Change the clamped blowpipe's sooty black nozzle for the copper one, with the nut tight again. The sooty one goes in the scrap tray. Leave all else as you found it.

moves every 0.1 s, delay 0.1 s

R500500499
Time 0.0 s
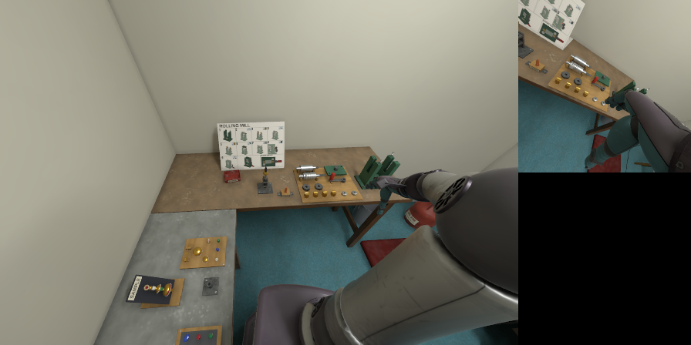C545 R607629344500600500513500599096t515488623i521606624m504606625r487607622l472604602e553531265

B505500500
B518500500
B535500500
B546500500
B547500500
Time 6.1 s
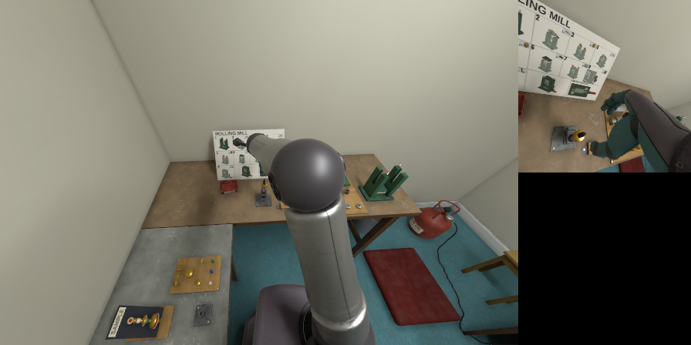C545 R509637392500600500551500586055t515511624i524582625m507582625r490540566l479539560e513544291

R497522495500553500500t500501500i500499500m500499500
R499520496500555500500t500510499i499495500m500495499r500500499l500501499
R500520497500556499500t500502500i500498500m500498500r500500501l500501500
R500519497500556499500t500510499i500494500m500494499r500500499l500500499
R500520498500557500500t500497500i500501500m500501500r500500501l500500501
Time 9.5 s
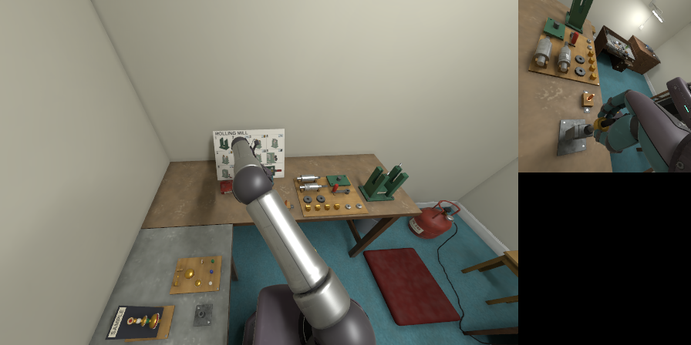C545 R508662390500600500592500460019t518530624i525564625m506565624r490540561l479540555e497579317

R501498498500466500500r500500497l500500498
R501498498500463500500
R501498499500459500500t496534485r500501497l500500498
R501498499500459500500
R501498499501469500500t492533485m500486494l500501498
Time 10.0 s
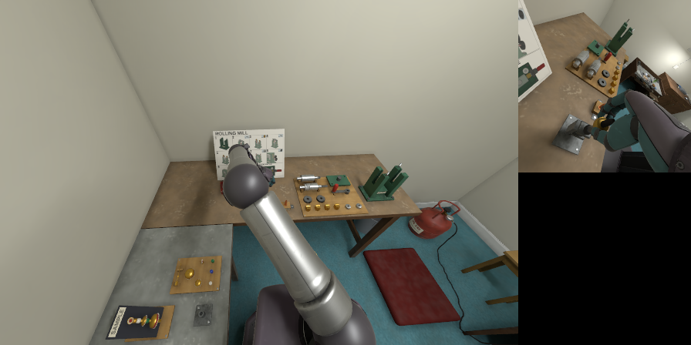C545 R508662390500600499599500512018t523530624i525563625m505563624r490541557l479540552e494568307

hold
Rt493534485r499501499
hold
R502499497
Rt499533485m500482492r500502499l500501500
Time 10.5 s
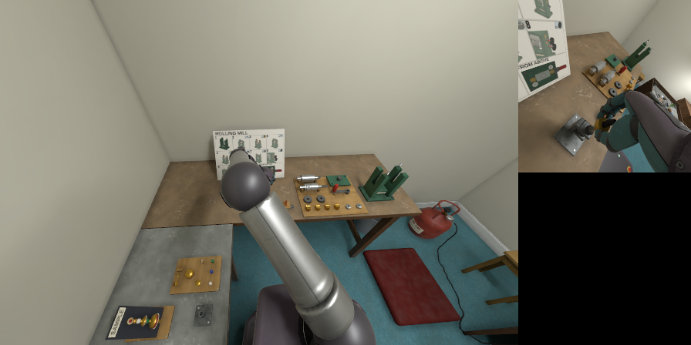C546 R507662390500600500596500527018t515530624i525562625m506566625r490542556l478541551e495565304

R503499497500495500500t499528489i497487495m500486494
R503499497499484500500t498524491i497489496m500488495
R503499497500468500500t498521493i497490497m500490496
R503499497500452500500t497519493i497491497
R503499497500441500500t498518494i498492498m500491497
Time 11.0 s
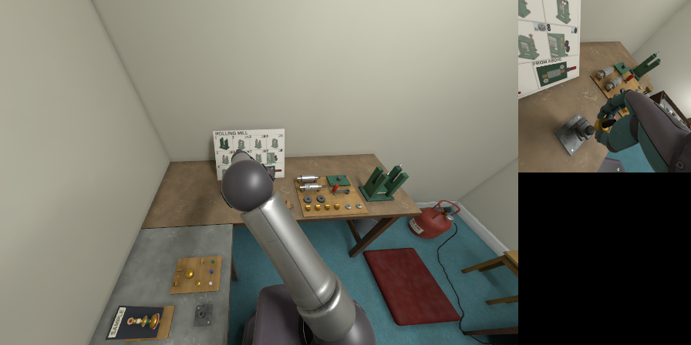C545 R508662391500600500584500555020t514529624i524562625m506566625r490543555l478542551e497559301

R503499497500435500500t498517495i498493498
R504499497500437500500t498516495m500492497
R504499497500443500500t498515495
R504500497500448500500i499493498
R504500498500454500500t498514496m500493498
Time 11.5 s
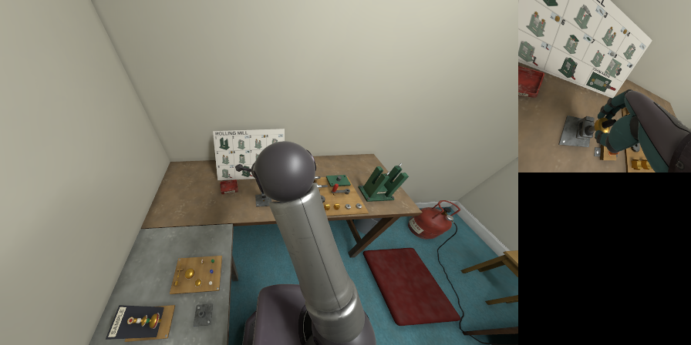C545 R507662390501600499512501599020t514529624i524563625m506566625r490543555l478542551e517548301

R504499498500458501500e587498523
R504499499500461501500e590507523
R504500499500462501500m500492497e595518523
R504500500500459501500e602532523
R504499500499456501500t499513496
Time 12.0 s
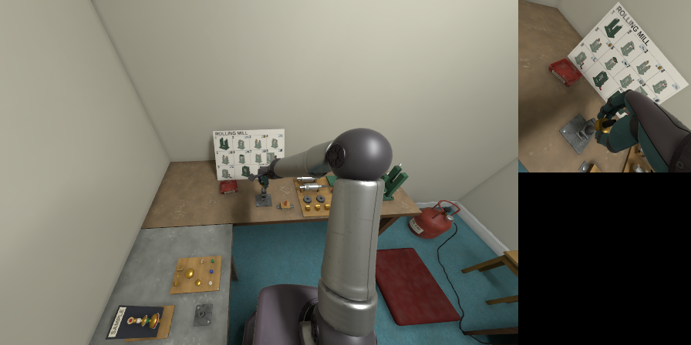C545 R507662390502600500454501589020t514529624i524562625m506566625r490543555l478542551e553551310

R504499501499451501500i498494498
R504498501499445502500
R504497502500439502500
R504497502500435502500
R504498502499433502500t500515496m500494498
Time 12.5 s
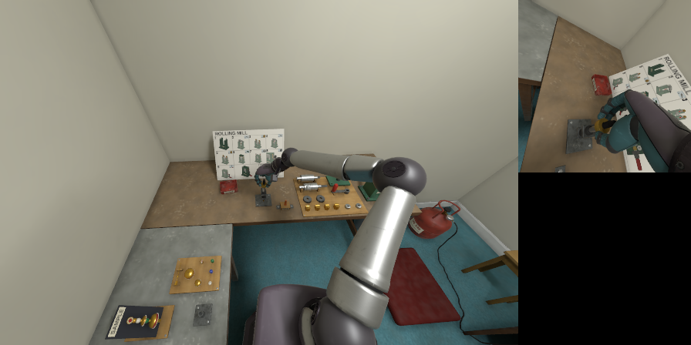C545 R507662390502600501404502529021t515528624i524562625m506565625r490543555l478542551e585580320

R503498502499433501500
R502498502499433501500
R502498502499433501500
R501498501499436501500
R500498501498445500500
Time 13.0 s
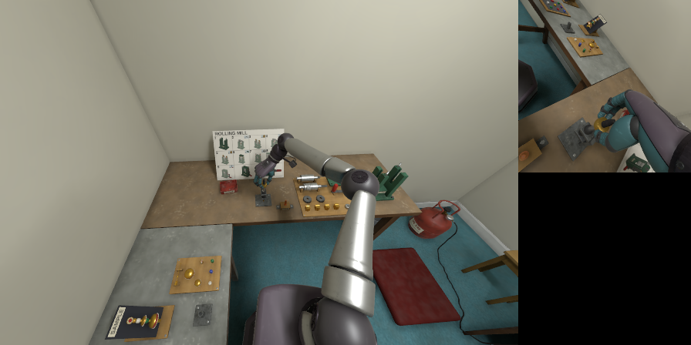C545 R508662390500600501422501438021t517529624i524564626m506566625r490543555l478542551e570599334

R500498500498459500500t498508498i499494499m500495499
R501498499t500501500i500499500m500499500
R502499499499495500500t500498500i500501500m500501500
R503499498500512500500t499496500i500503500m500503500e516501497
R503499498500529500500t498494500i499506500m500506500r500499501l500499501
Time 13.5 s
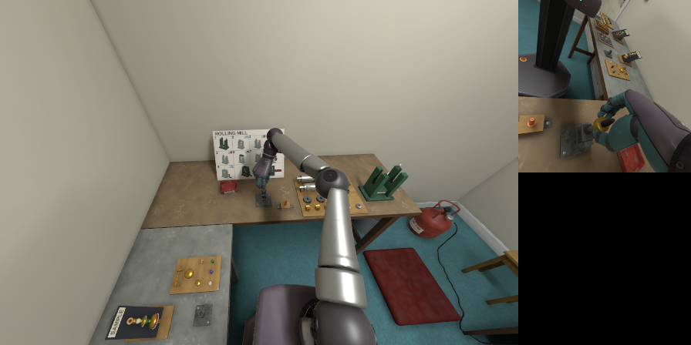C545 R508662390500600500445500416025t517527624i525567626m506568625r490543555l478542551e560602337

R502499498500546500500i499506499m500506500r500499502l500500503
R502498497499558500500i499504499m500502500r500498506l500499504
R501498497499565501500t499499500i500501500r500499504l501498506
R501498496499568501500m500498500r500499507e554465464
R500499497500569501500i500499500r500499505l500499502
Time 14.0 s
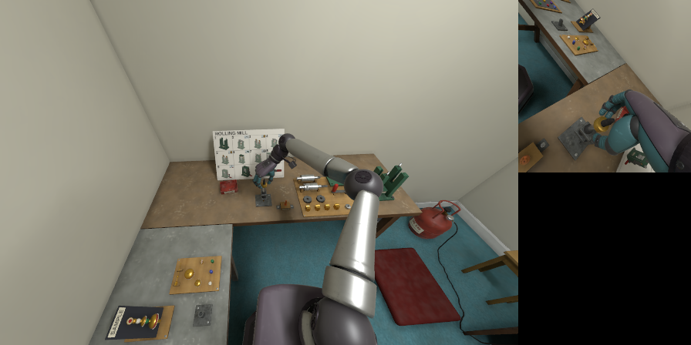C545 R508662390501600500402501479034t516522624i524572626m506572626r490541562l478540557e581593327

R500499497500569501500r500499504l500500502
R499500497500569501500
R499500497500566501500r500500501
R499500498501559501500
R501499499501553501500l501499501
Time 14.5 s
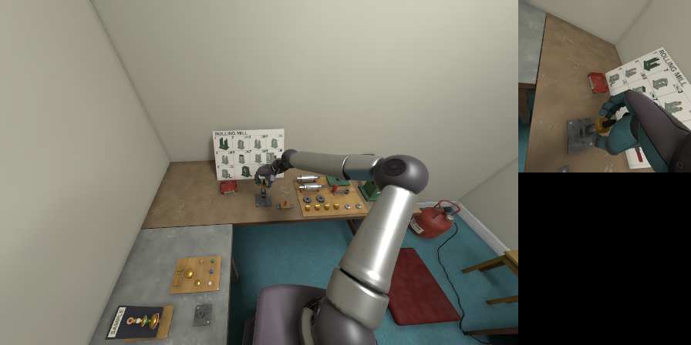C545 R507663389501600499426502567034t515522624i524571625m506571626r490540566l478540559e575564314

R502498500501547500500e403445477
R502497501501544500500e401460477
R501496501501541500500
R500496501501539500500e408486477
R500496501501542499500e412496478
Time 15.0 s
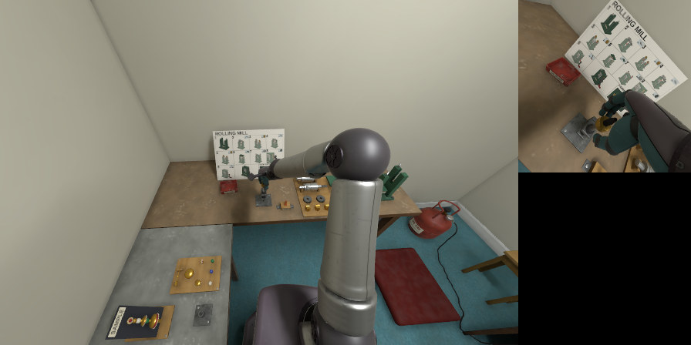C545 R507663389500600499480501598034t515522624i524571625m506571626r490540566l479539560e536547306

R501496501501547499500e417505479
R501496502501554499500e423512483
R501497502501560499500e432520489
R501497502501564498500
R501499501500567498500
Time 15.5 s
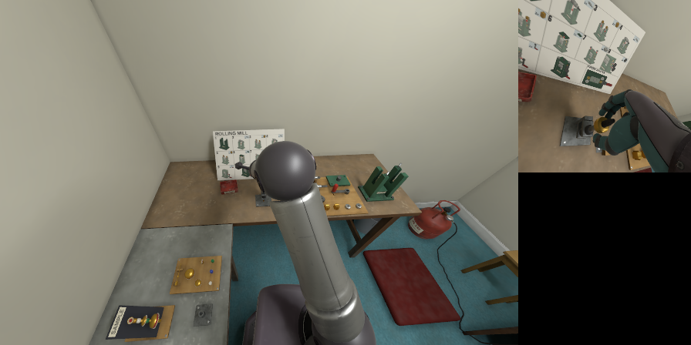C545 R508662391499600500553501585034t515522624i524571625m506571626r490540566l479539560e507552300

R500499500500568498500
R500499499500569499500
R500499498500569499500
R500500498499569500500
R500500498499566500500t500505500i500495500m500494500
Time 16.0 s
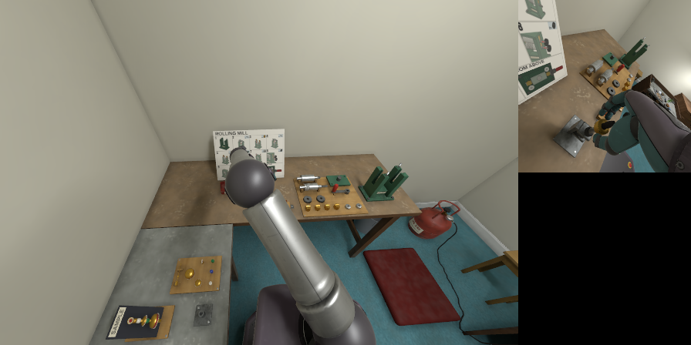C545 R508662391500600501600500503034t515522624i524571625m506571626r490540566l479539560e496569310

R501500498498556500500
R501500498498543500500t500505500i500495500m500494500
R500500497498525500500t500505500i500495500m500499499
R500500497499512501500t499500500i500495500
Rt500499500i500495500
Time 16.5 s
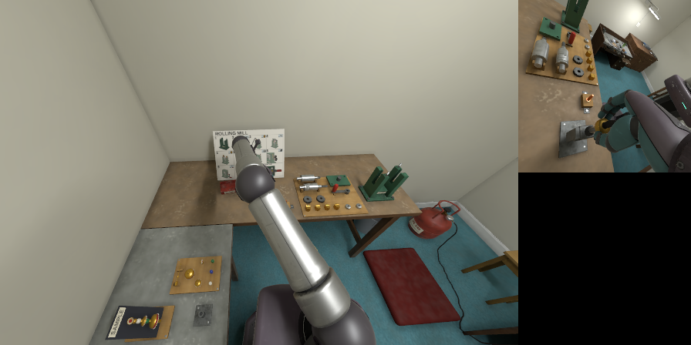C545 R508662391500600500585500448023t515527625i524564626m507568625r490540566l479539560e499582320

R501499498t500503499i500499499m500498499
R500499499500500500500t500510498i499498499m500496499r500500498l500500498
R500499499t501516496i499495498m499493498r500500497
Rt501514496l501500497
R501499498500492500500i499494498r500500497l501501497
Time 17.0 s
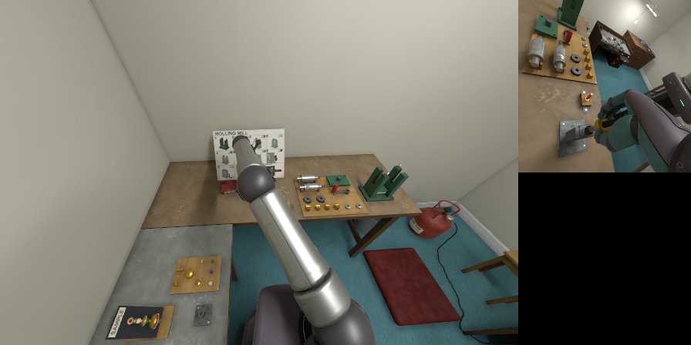C545 R508662391500600500585500447021t516529624i524564625m506567625r490540564l479539558e499583321

R501499498500480500500i498493498r500500497
R500499498500463500500t500513496m500493497r500500497l500500498e491472477
R500499498501448500500t499514496r500500497l500500498
R500498498500438500500m500493498l500500498
R500498497500433500500r500501497l500501498
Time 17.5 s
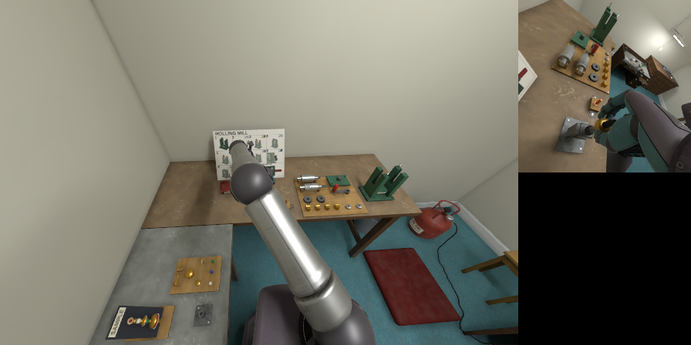C545 R508662391500600500600500496020t516529624i523563625m506566625r490540559l479540554e497571311

R500498497500431500500
R501499497500431500500
R501499497501431500500r499501499l500501498
R501499496501431500500
R501499496501435500500
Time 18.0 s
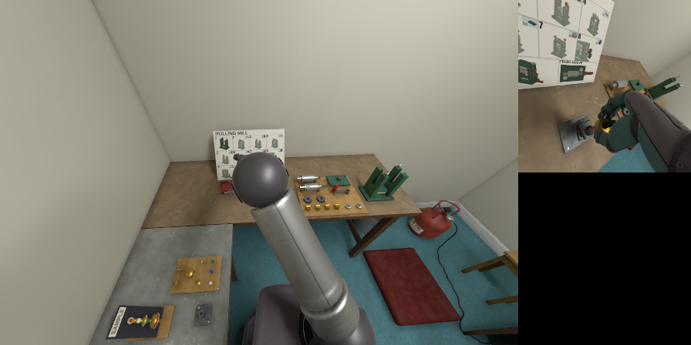C545 R507662391500600499558500581020t516529624i523563625m506565625r490541557l478541551e505553300

R502499496500440500500t498514496r500501499
R502499497500445500500
R503499497500451501500e580491519
R503499497501457501500
R503499498501461501500
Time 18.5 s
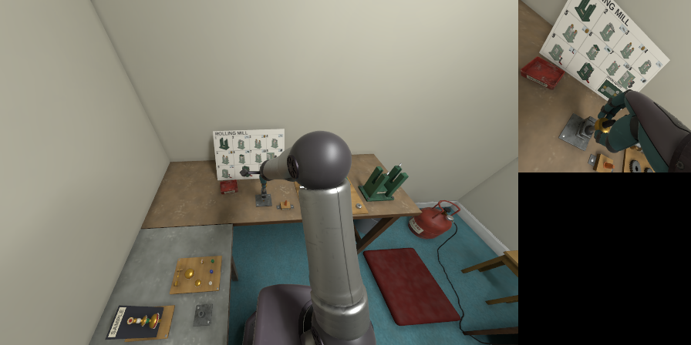C545 R507662390500600499484501599021t516529624i523563625m506566625r490542556l478541551e532547304

R503500498500461500500e597520523
R503499499500458501500e602534523
R503499499500456501500
R503499499500451502500
R504498500500444501500
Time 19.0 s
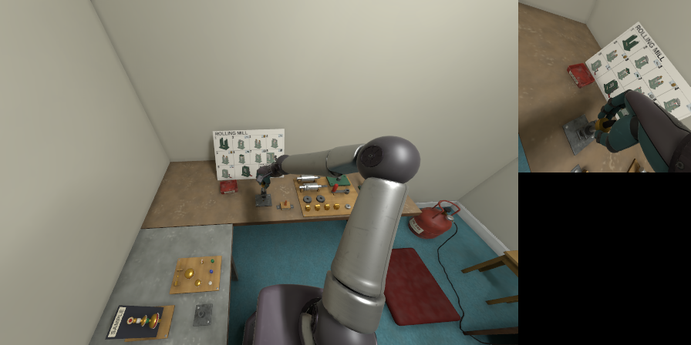C545 R507662390502600499431502572020t515529624i523563625m505566625r490542556l478541551e570560313

R505497501500437502500
R505497501500433502500e531581531
R504498502500432502500e500570535
R503498501500431501500
R503498502500431501500t498513496m501492497r500501499l500501500
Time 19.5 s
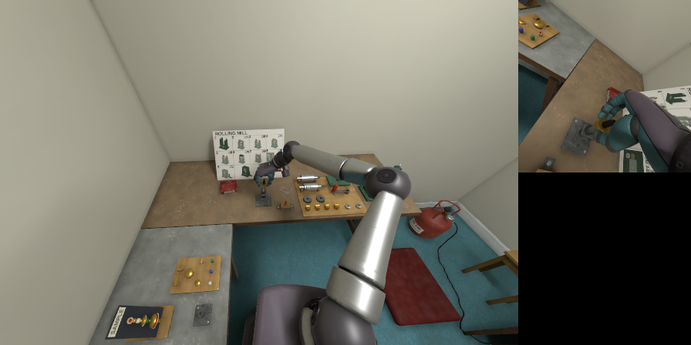C545 R508662390501600500401501488021t516529624i524564625m506566625r490542556l478541551e583591326

R502498502500431501500
R502499501499437500500
R501499501499447500500
R501498500499463500500t498506499i499496499m500496499
Rt501500500i500501500m499500500
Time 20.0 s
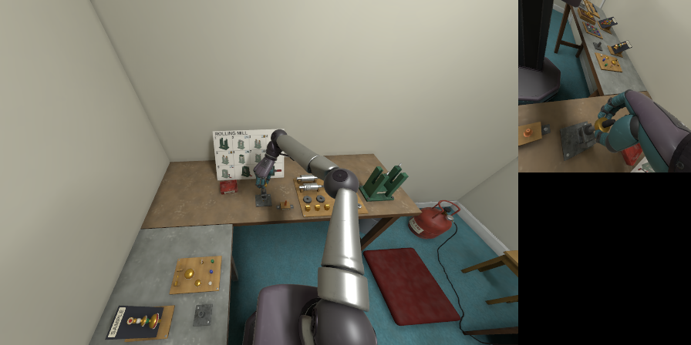C545 R508662390500600500443500418021t516529624i524564625m507567625r490543556l478542551e561601337

R501499500500498500500t500498500i500502500m500502500
R501499499500515499500t500496500i500504500m500504500
R501499498500532499500t499495500i500506500m500505500r500499502l500499502e536494490
R501499498500548500500t499495500i500506500r500496503l500499503
R501498498500560501500t499497500i500503500m500501500r500498506l501498505
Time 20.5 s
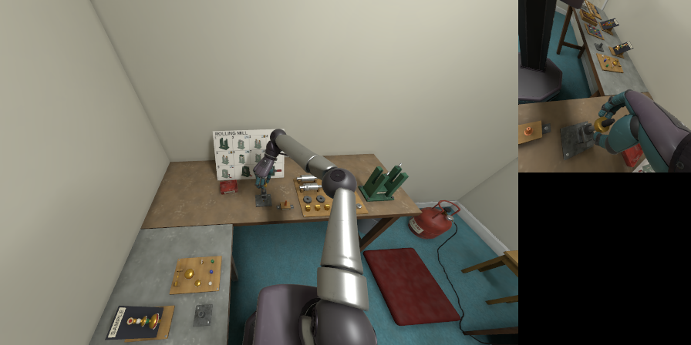C546 R508662390501600500426501433033t516524624i524571626m506572626r490541557l478541552e568600335

R501498498500566501500r500499504l501497504
R501498497500568501500r500500503l501499505
R500499497500569501500r500500502l500499504e534451462
R500499497501569501500r500500502l500500502
R499500497501569501500r500500502l500500501
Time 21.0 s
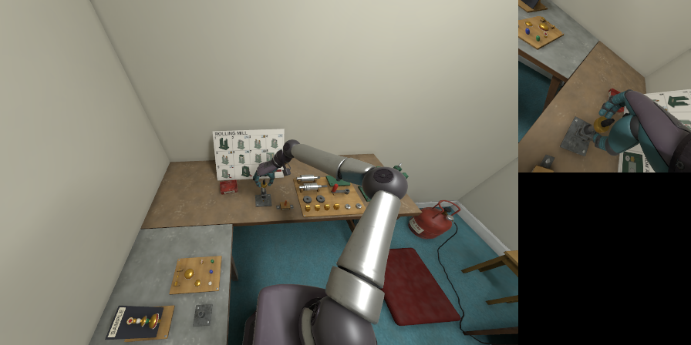C545 R507662390501600499403501522034t515522624i524572625m506572626r490540563l478539559e585582320

R499500498501565501500r500500502
R499500498501558501500r500500502l501500501
R500499499501552500500r500500502
R501497500501547500500e400449477
R501496501501543500500
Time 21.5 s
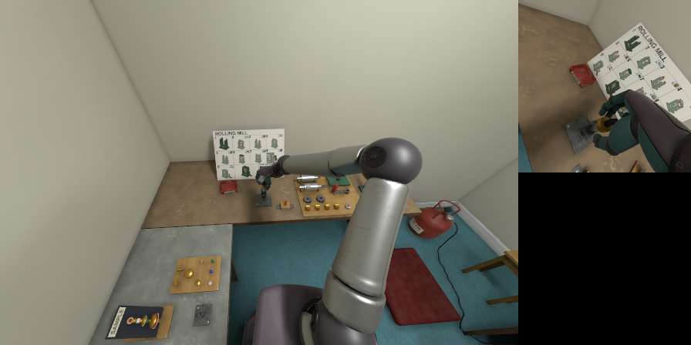C545 R507663389500600498451502587034t515522624i524572625m506572626r490540566l479539560e556552310

R501495501501540500500e406478477
R501496501501539500500e410489477
R501496501501543499500e414499478
R501496501501547499500e418508479
R500496502501553498500e424515483
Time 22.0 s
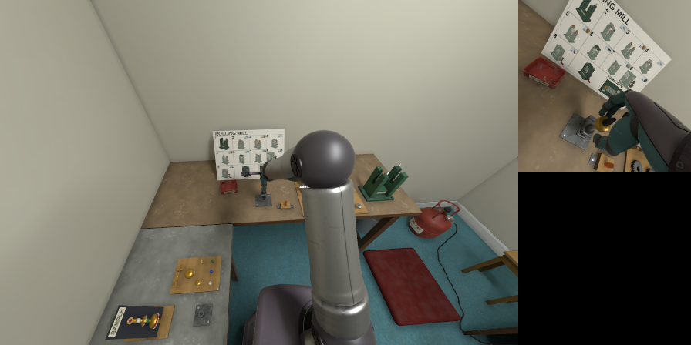C545 R507662390499600498509502600034t515522624i524572625m506572626r490540566l479539560e521547302

R500497501501559498500e433523489
R500497501501564498500
R500498501501567498500
R500499500500569499500
R500500499500569499500
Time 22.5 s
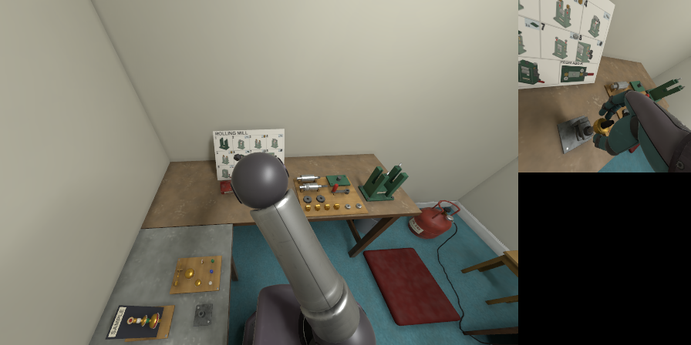C545 R508661391499600500584500555034t515522624i524572625m506572626r490540566l479539560e499559302

R500500499499569500500
R501499499499568499500
R501499498499563500500t500505500i500495500m500494500
R501500498499554500500
R501500497499539500500i500494500m500494500
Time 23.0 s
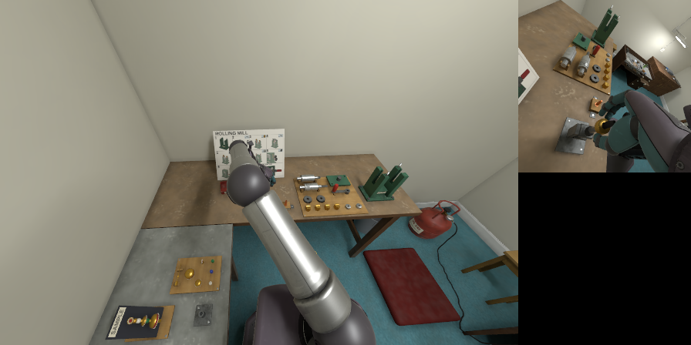C545 R508661391500600501594500465027t515525624i524568626m506568626r490540566l479539560e496578316

R500500498499522500500t500504500i500494500m500499500
R500499498t500499500i500494500
Ri500494500
Rt500503499i499498499m500497498
Rt501509498i499496498m500494498r500500499l500500498
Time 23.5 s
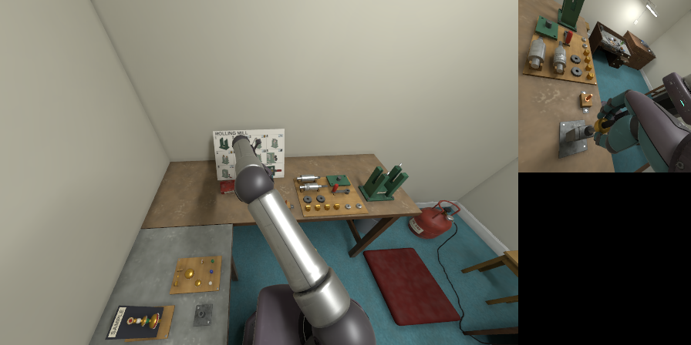C545 R508661391500600500585500448023t515526624i524563626m507567625r490540566l479539560e498582320

Rt501508499m500495499r500500497l500500497
R500499499500490500500t500508499
R500499499500477500500t500509498i499495499m499495498r500500497l501500497
R500499498500460500500t500510498m499494498r500500497
R500499498500446500500t500511497i499493498l501501498e492458465
R500499498500437500500t500512497m500493498r500500497l500500498
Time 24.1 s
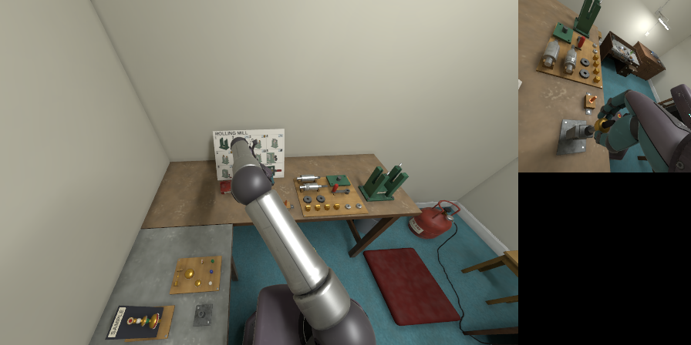C545 R508662391500600500596500473021t515528624i524563626m506566625r490540561l479539555e495575313

R500499497500432500500t500514496i499492497l500500498
R500499497500431500500i499493498r500501497l500500498
R500499497500431500500l500501498
R501499496500431500500
R501499496501432500500r499501498l500501499
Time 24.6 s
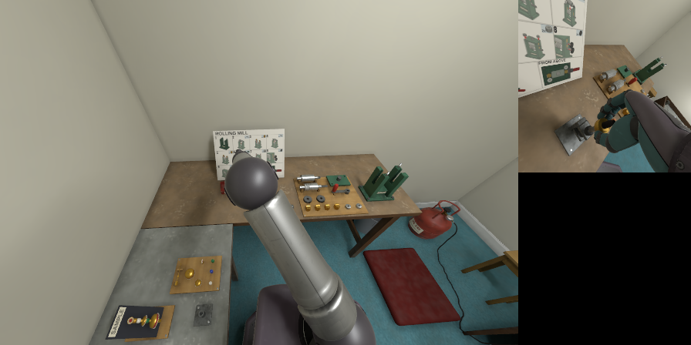C545 R508661391500600499577501564021t515528624i524562625m506565625r491541558l479540552e501555300

R502499496501436500500
R502500496501441500500
R502500497500446500500t499513496m500493497r500502499l500501499
R502499497500453500500e582492521
R503499497500458501500e587501522
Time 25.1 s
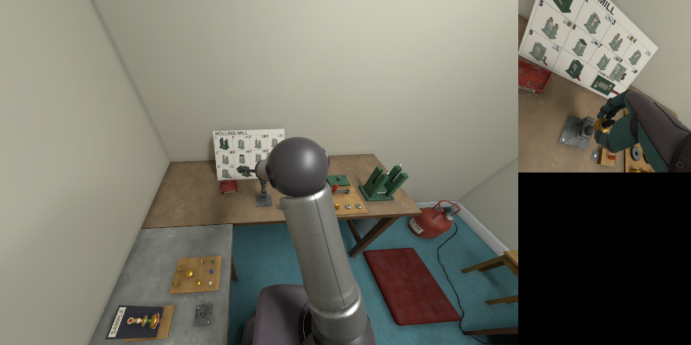C545 R507662390501600499501501600020t516529624i524563625m506566625r490542556l478541551e527547303

R503500497501461501500
R503500498500460501500e597522522
R503499498500458501500
R503499499500455501500e599549522
R503498499500449501500
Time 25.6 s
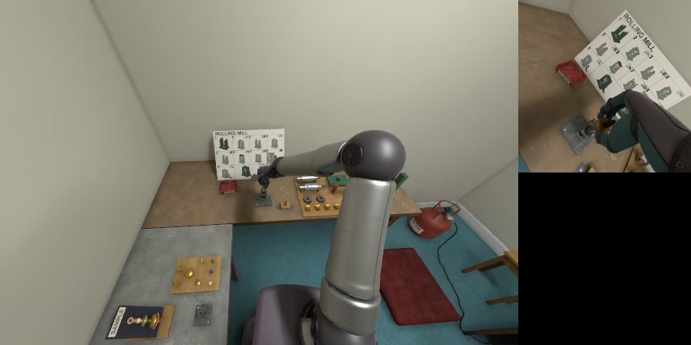C545 R507662390501600499445501583020t515529624i524562625m506566625r490543556l478542551e564556312

R504498500500442501500
R504498500500436502500e556584529
R505498501500433502500e525578532
R504498501500432502500e496567535
R503498501500431501500e472556537
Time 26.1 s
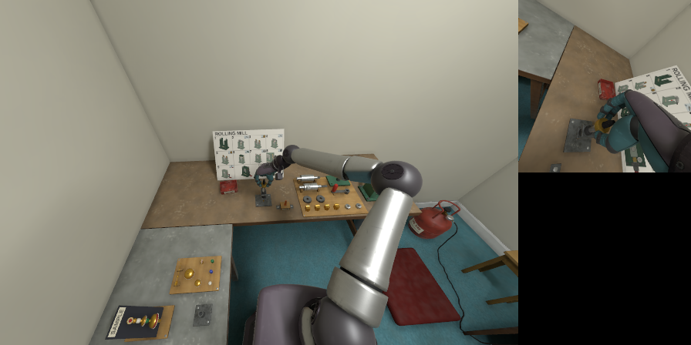C545 R507662390501600500401501513021t515528624i525562625m506566625r490543556l478542551e584586323

R503498501499431501500
R503499501499432500500
R502498501499439500500
R502498500500450500500t498511497m500493498
R501498500500466500500t499505499i499497499m500497499
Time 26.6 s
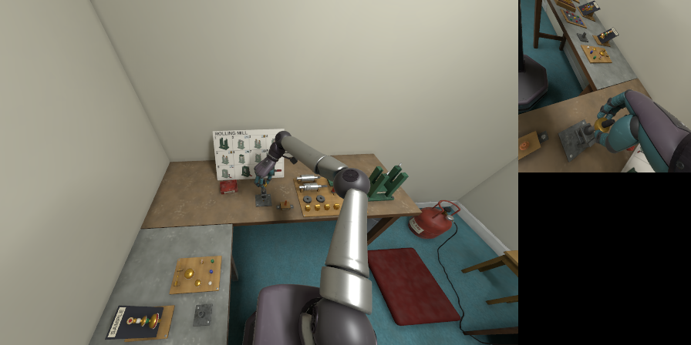C545 R508661390500600500432500427021t516529624i525563626m506566625r490543556l478542551e563600336

R501498500500483499500t500499500i500501500m500501500
R501499500500502499500t500497500i500503500m500502500
R502499499500518499500t500495500i500504500m500504500
R502499498500536500500t500494500i499507499m500505499r500499502l500499501e541491488
R502498498500551500500t500497500i499507499r500498506l501498505
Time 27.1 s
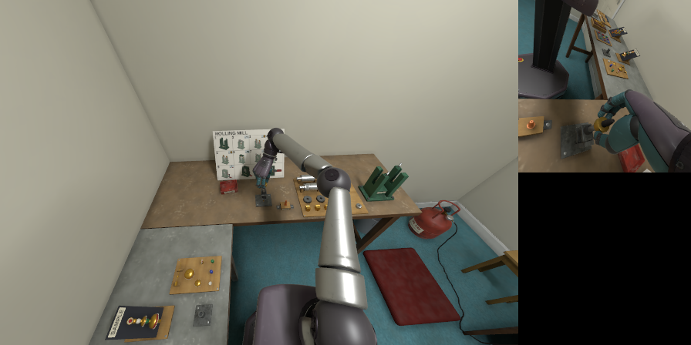C545 R508661390500600500439500421028t516525624i525567626m506570625r490543556l478542551e564599336

R501498497500562501500i499504500m500501500r500499505l500499504
R500498497500567501500i500500501r500499503l500499503e559469466
R500499497500568501500t499500500i500499500r500500502l500500502
R499499497500568501500r500500502
R499499497500569501500r500500502
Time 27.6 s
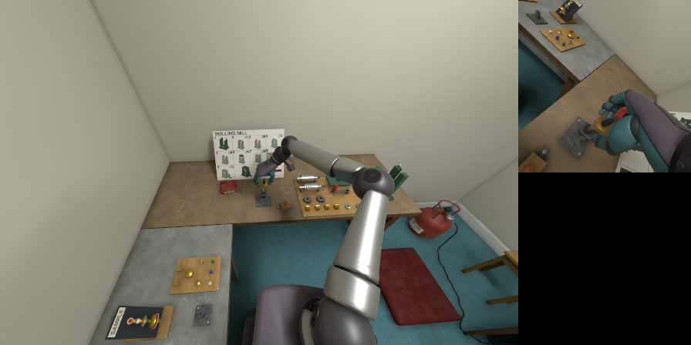C545 R508662390501600500400501497034t515523624i524572625m506572625r490541562l478540556e584585323

R498500497501569501500r500500502l500500502
R499500498501564501500r500500502
R500500498501557501500r500500502
R501499500501551500500l501500501
R501497500501546500500r500499501e401454476
